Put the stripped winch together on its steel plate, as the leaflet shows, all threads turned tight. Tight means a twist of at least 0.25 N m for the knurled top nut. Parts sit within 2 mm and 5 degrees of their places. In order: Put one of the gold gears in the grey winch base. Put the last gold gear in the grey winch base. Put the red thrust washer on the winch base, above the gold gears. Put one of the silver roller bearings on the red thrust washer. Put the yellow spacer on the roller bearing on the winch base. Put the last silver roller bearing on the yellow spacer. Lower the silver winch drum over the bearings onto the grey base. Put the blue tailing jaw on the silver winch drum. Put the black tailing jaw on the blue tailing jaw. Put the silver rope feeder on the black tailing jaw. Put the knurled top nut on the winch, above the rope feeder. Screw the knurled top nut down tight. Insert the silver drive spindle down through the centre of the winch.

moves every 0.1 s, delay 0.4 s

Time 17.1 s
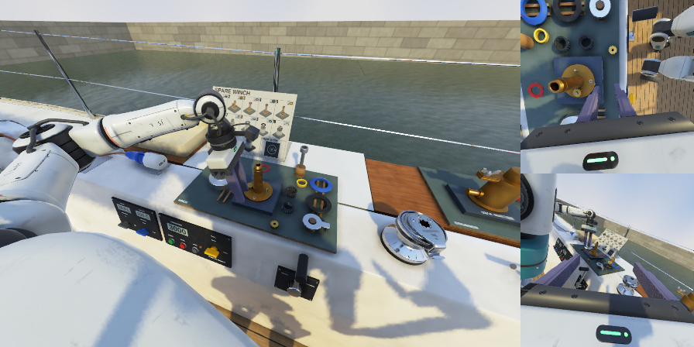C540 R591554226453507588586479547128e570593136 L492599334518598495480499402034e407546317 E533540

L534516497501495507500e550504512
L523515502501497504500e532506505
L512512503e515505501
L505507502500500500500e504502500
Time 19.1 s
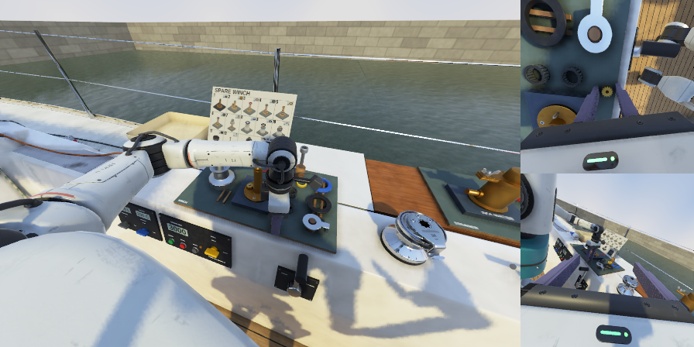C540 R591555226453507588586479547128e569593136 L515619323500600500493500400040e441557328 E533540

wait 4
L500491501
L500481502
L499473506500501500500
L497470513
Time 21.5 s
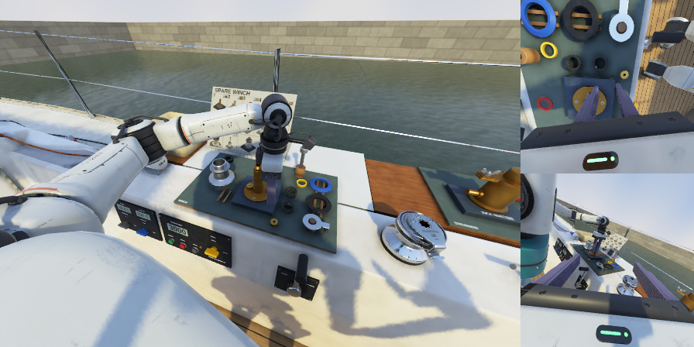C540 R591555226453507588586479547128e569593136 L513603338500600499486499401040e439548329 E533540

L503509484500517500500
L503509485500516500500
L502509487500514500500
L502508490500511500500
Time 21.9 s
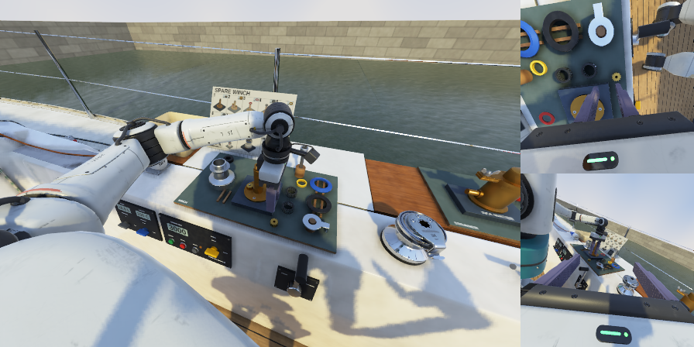C540 R591555226453507588586479547128e569593136 L514606332500600500465500406040e439550329 E533540

L501507494500508500500
L501506497500505500500
L500504499500502500500
hold
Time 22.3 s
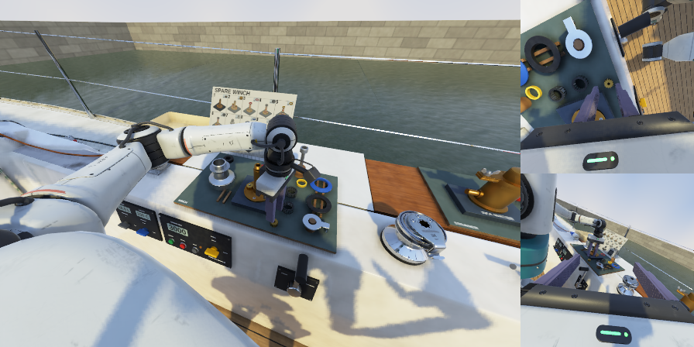C540 R591555226453507588586479547128e569593136 L515610326500600500444500417040e440552329 E533540

hold
hold
hold
L500505500
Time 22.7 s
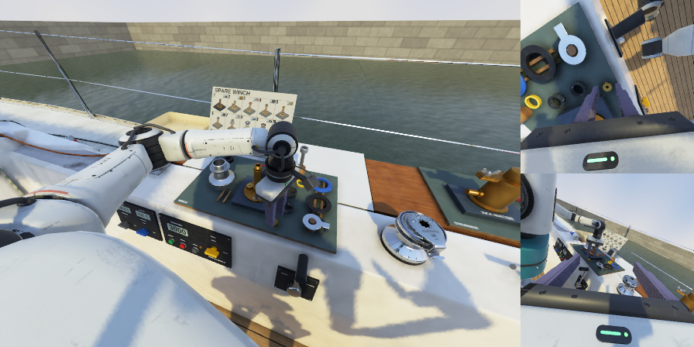C540 R591555226453507588586479547128e569593136 L515612325500600500439500421040e441553329 E533540

L500510500
L501514500
L501515500
L500512500
L500508500
hold
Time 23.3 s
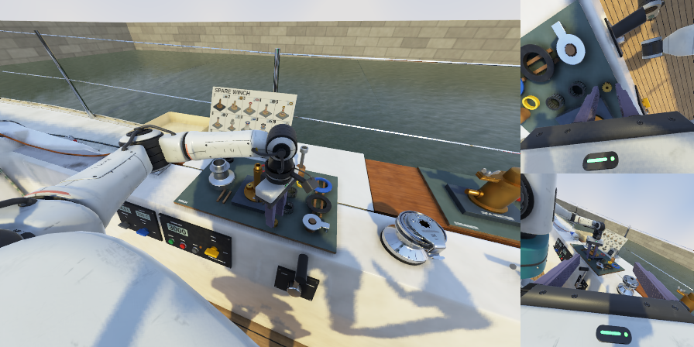C540 R591555226453507588586479547128e569593136 L515614325500600500439500421040e440554329 E533540

L500501499
L500500500500500500481
hold
hold
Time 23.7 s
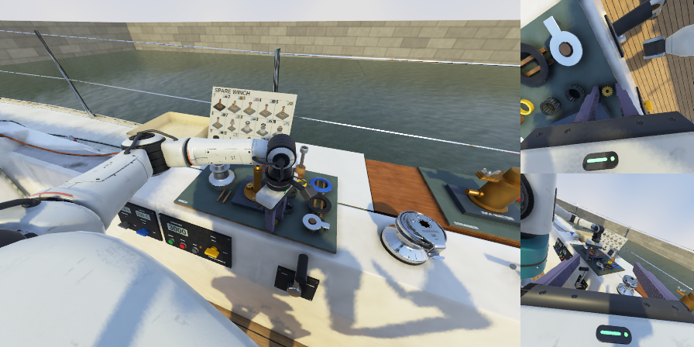C540 R591555226453507588586479547128e569593136 L515619325500600500439500421040e440556328 E533540

hold
hold
hold
hold
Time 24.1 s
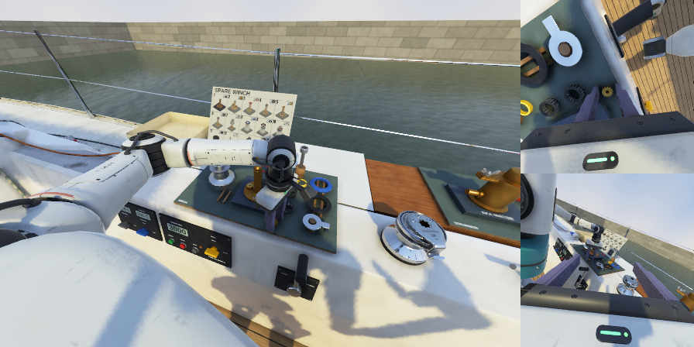C540 R591555226453507588586479547128e569593136 L515620325500600500439500421040e440556328 E533540

L500500500500500500496
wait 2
L500490500
L499479502500499500500
L498473508500494500500
L497472516500489500500
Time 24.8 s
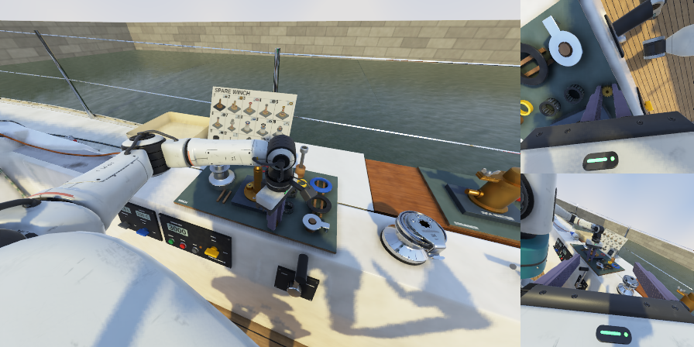C540 R591555226453507588586479547128e569593136 L515620325500600500439500421023e440556328 E533540

L496475525500485500500
L495480533500482500500
L494486538500482500500
L494491538500482500500
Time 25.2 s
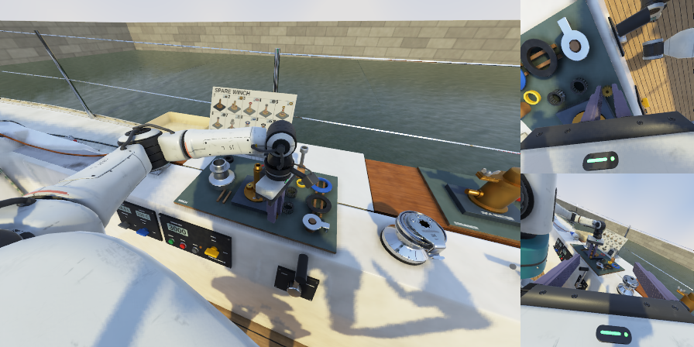C540 R591555226453507588586479547128e569593136 L515612326500600500442500418023e440553329 E533540

L494498534501484500500
L495503529501487500500
L496508519501491500500
L498511509501495500500
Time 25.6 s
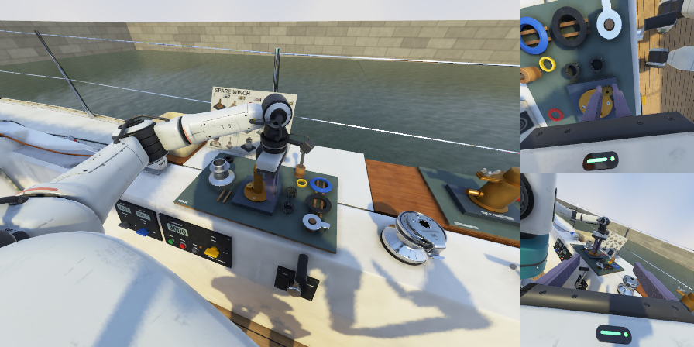C540 R591555226453507588586479547128e569593136 L512602342500600499468499405023e439549329 E533540

L500508503
hold
hold
hold
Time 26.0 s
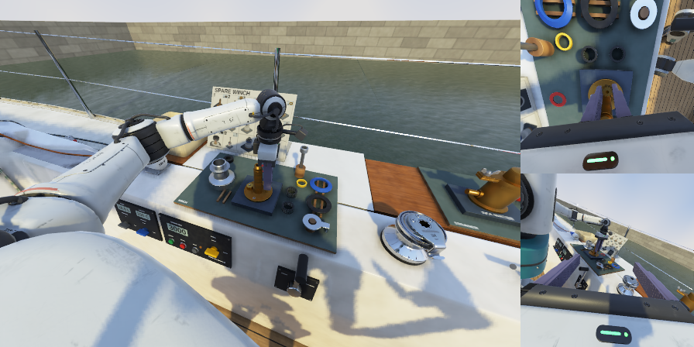C540 R591555226453507588586479547128e569593136 L510604353500600500485500401023e440548329 E533540

hold
L499503500
L499507500
L500508500
L500508500
L500508500
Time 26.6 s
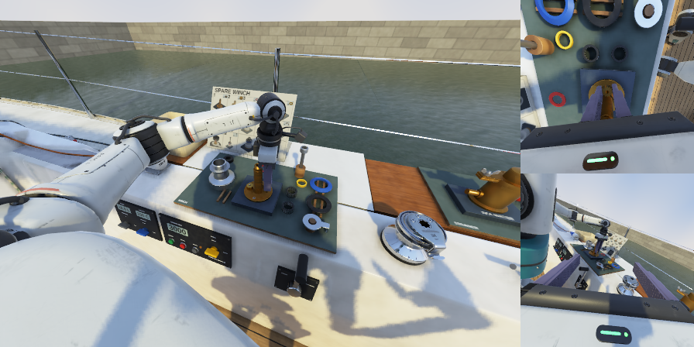C540 R591555226453507588586479547128e569593136 L510606353500600500486500401023e440549329 E533540

L500508500
L500508500
L500507500
L500504500500499501500
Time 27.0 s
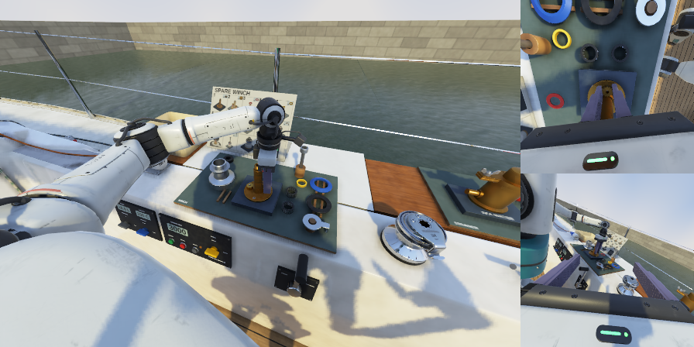C540 R591555226453507588586479547128e569593136 L510609353500600500486500401023e439550329 E533540

hold
L500501500500500500500
hold
L500501500500500500510
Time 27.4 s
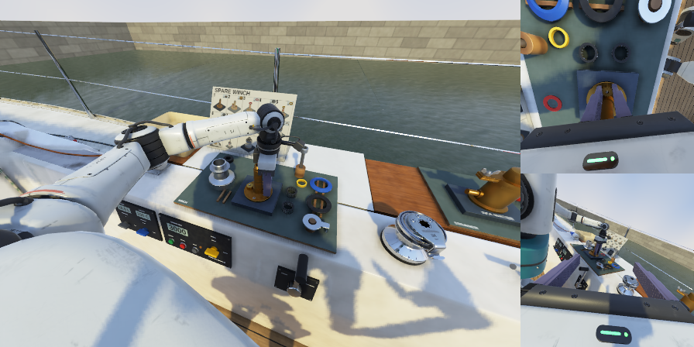C540 R591555226453507588586479547128e569593136 L510613353500600500486500401023e439552329 E533540

hold
hold
hold
hold
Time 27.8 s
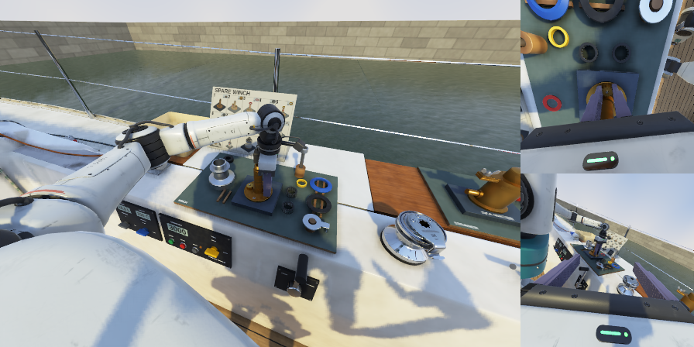C540 R591555226453507588586479547128e569593136 L510613353500600500487500401023e440552329 E533540

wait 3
L501491500
L503481502
L508477507500497499500
L511479512501493497500
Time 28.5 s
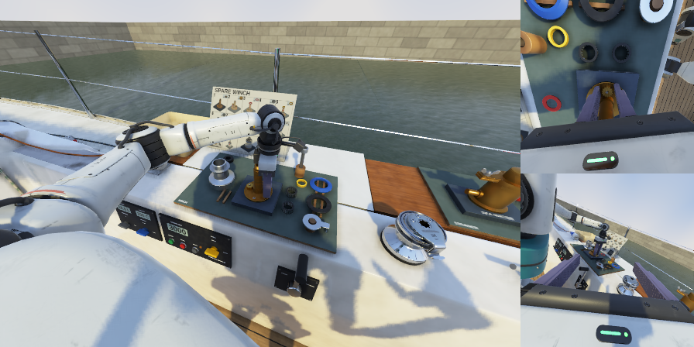C540 R591555226453507588586479547128e569593136 L510613353500600500487500401033e440552329 E533540

L512482518502489496500
L511486524502486495500
L509490528502484494500
L507492530503483494500
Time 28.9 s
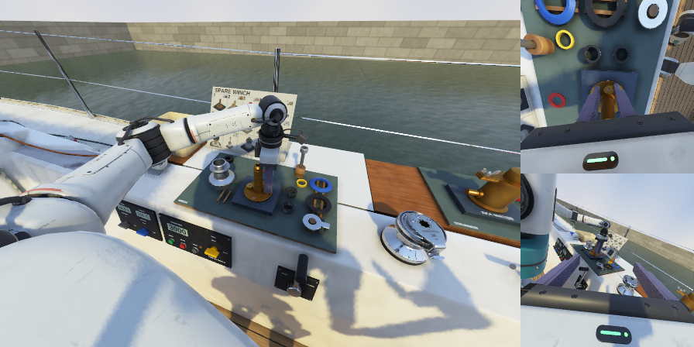C540 R591555226453507588586479547128e569593136 L512606355500600500489500401033e442549330 E533540

L504494531503484495500
L502495531503484494537
L499497532503484494500
L497499532503484494500
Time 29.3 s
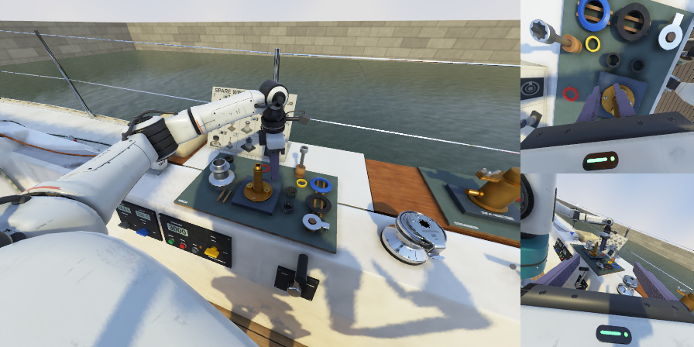C540 R591555226453507588586479547128e569593136 L517600364507600503509503400033e445547330 E533540

L495501531503484494500
L492504530503484495500
L490507527502485495500
L490510522502486495500
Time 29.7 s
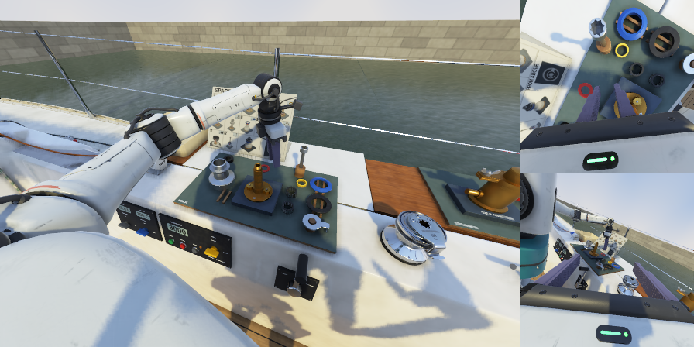C540 R591555226453507588586479547128e569593136 L518598378514598510534504406042e447546330 E533540

L490514517503487495500
L491518512503487495500
L492522507502487496500
L494523504502488496500
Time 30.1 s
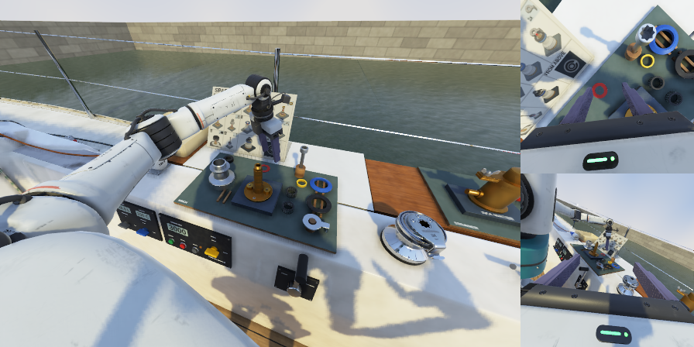C540 R591555226453507588586479547128e569593136 L515599391519597517556503417070e447547330 E533540

L497519502502492497500
L499514501501496498500
L500508500
hold
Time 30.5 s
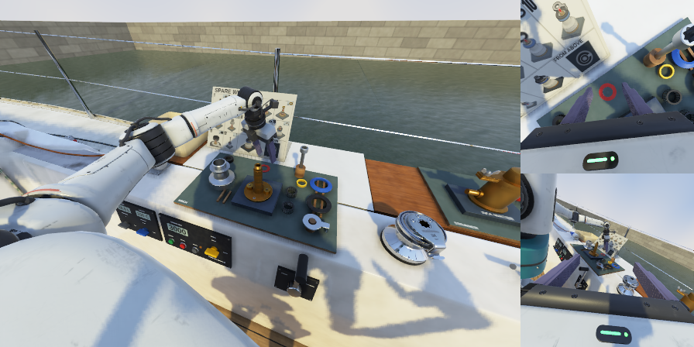C540 R591555226453507588586479547128e569593136 L510607397522595524572501431070e442551329 E533540

L500500500
hold
hold
L500507500
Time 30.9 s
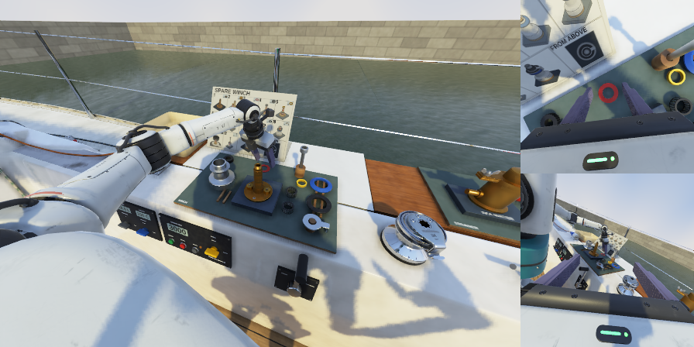C540 R591555226453507588586479547128e569593136 L510613398523593528577500437070e439554328 E533540

L500513500500499500500
L501514500
L501510500
L500506500
hold
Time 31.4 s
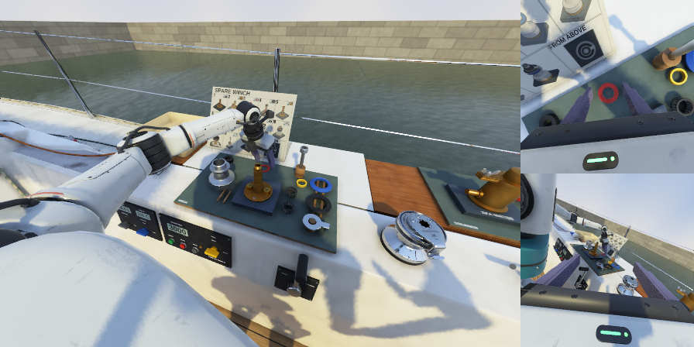C540 R591555226453507588586479547128e569593136 L509616398522593528578500437070e439555328 E533540

hold
L500501500500500500477
hold
hold
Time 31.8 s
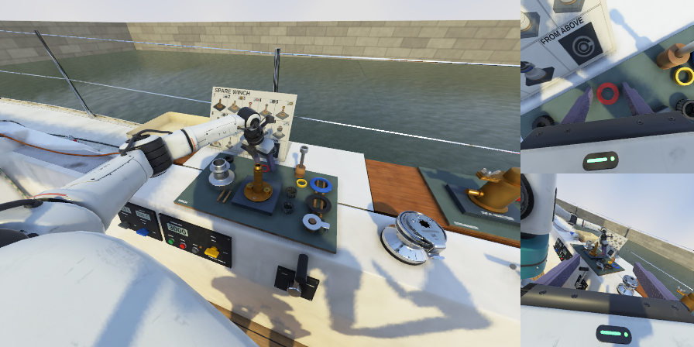C540 R591555226453507588586479547128e569593136 L510619398522593528578500437070e440557328 E533540

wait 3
L500501500500500500494
hold
hold
L500491499
L500481497
L499469490500499500500
L497462482500497500500
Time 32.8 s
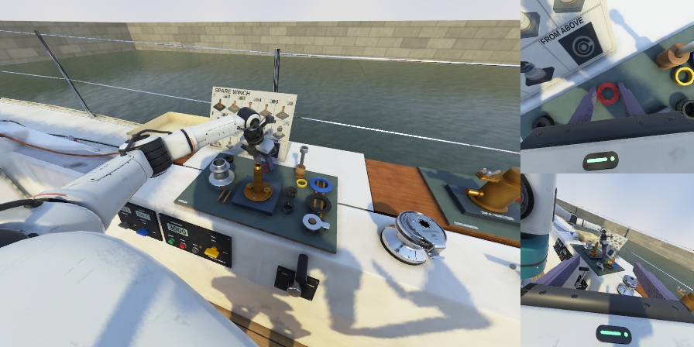C540 R591555226453507588586479547128e569593136 L510619398523593528578500437052e439557328 E533540

L496459475500496500500
L495460471499495501500
L495461469499495501500
L495461468499495500500
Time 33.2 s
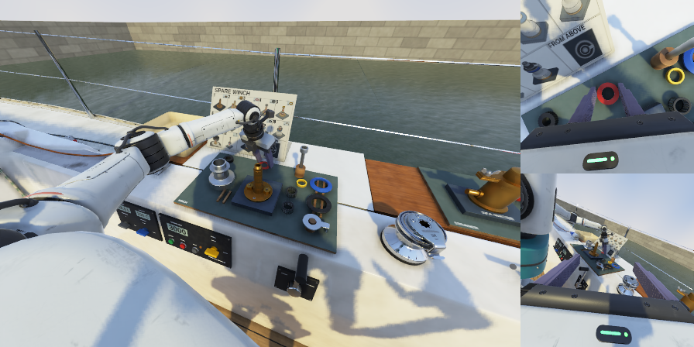C540 R591555226453507588586479547128e569593136 L510614396522593528578500437052e437554328 E533540

L495462466499494500500
L495464466499494500500
L495469466499495500500e494487499
L494477466499495500500e495487499
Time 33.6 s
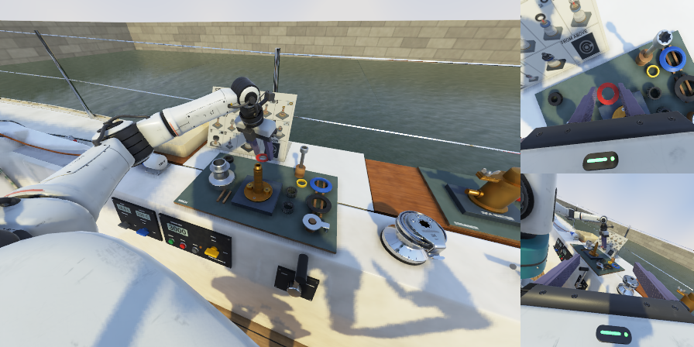C540 R591555226453507588586479547128e569593136 L508596385520593530582501443052e430548327 E533540

L496492471499496500500
L497506478499497500500
L498514488
L499515495
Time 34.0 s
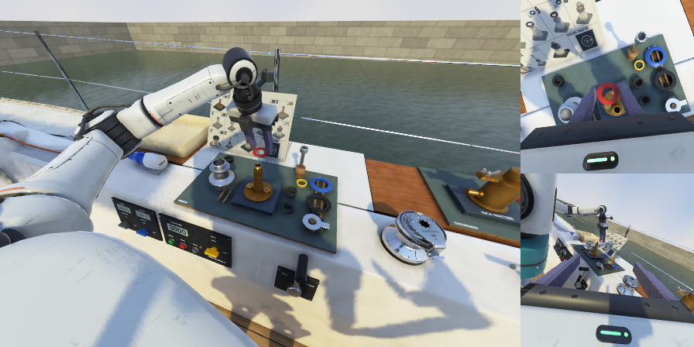C540 R591555226453507588586479547128e569593136 L505578369518593532587500451052e426543327 E533540

L500510498
hold
hold
hold
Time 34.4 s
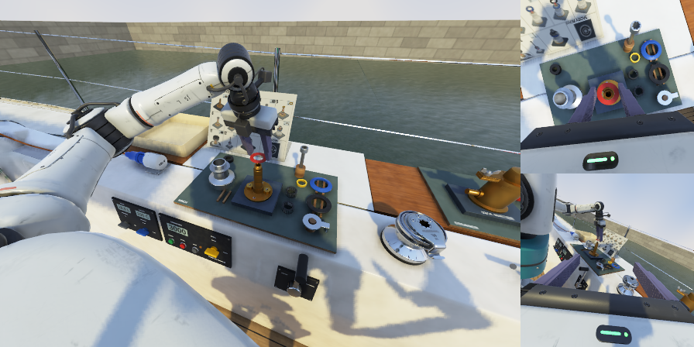C540 R591555226453507588586479547128e569593136 L504578359516593532589500455052e423542326 E533540

hold
L500504501500499500500
L499509501
L499512500
L500511500
L500511500
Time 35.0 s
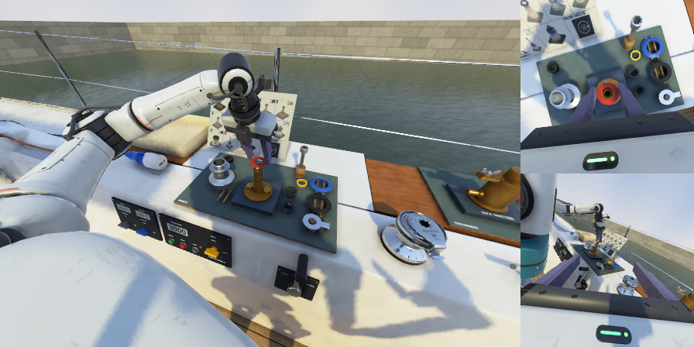C540 R591555226453507588586479547128e569593136 L504581358516593532589500455052e423543325 E533540

L500513500
L500516500
L500520500
L500524500
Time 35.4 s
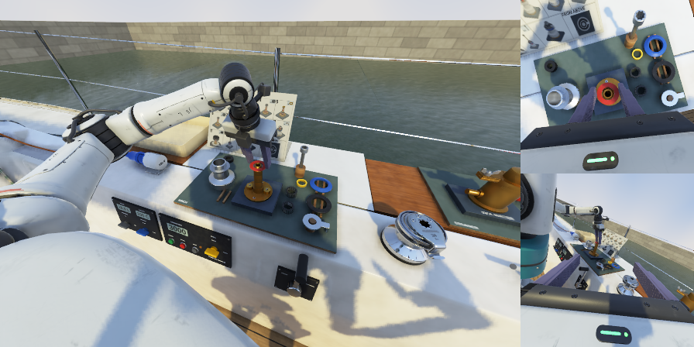C540 R591555226453507588586479547128e569593136 L503585359516593532590500456052e422545325 E533540

L500526500
L500527500
L500525500
L500519500
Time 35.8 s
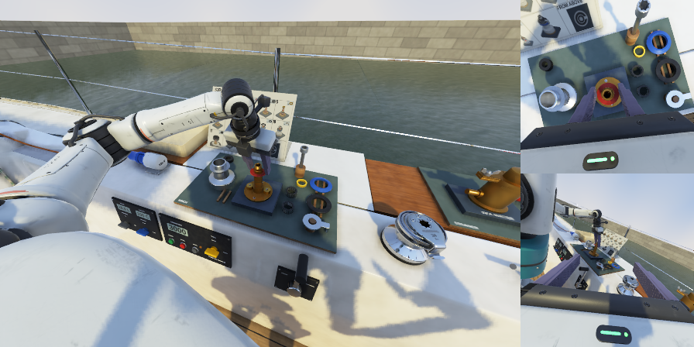C540 R591555226453507588586479547128e569593136 L503592358516593532590500456052e421547324 E533540

L500512500
L500506500
hold
hold
